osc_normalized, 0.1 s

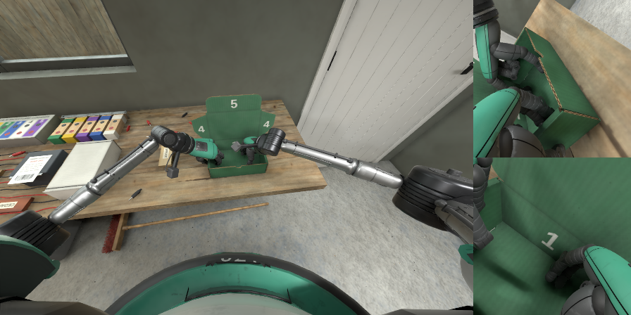R 493 -33 16, -4 13 -99, 97 24 -1, 43, tips 15 18 123, 23 77 125, 7 76 123, -10 41 63, -22 40 57. L 460 110 31, 27 4 -96, -13 99 1, 18, tips 16 -37 123, 23 -71 125, 6 -70 125, -10 -41 60, -21 -40 55. Base. Head 1 50. Camera 93 0 533, 62 1 -79, 2 -100 0

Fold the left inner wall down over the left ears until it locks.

[0.000, 0.000, 0.000, 0.000, 0.000, 0.000, 0.01, 0.000, 0.000, 0.000, 0.000, 0.000, 0.000, 0.000, 0.000, 0.000, 0.000, -0.001, 0.007, 0.000, 0.000, 0.000, -0.006, 0.011, 0.001, -0.084, 0.001, -0.017, 0.93, 0.000, 0.000, 0.000, 0.000, 0.000, 0.000, -0.004, 0.010, -0.005, 0.000, 0.000, 0.000, 0.000, 0.000, 0.000, 0.000, 0.000, 0.000, 0.000, 0.000]
